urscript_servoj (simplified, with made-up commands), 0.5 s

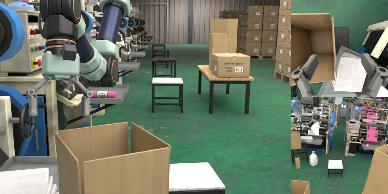R joints 61 35 95 4 -114 -35, 278 -478 826, 19 -21 -96, -43 -90 12, 96. Torso joints 111. Base. Camera 876 -924 1017, -62 76 -20, 77 63 0
servoj([1.0700, 0.6049, 1.6633, 0.0688, -1.9844, -0.6040])
rq_move(0)
set_torso([0.111])
set_base([0.000, 0.000, 0.0000])

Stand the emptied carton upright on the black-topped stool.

halt
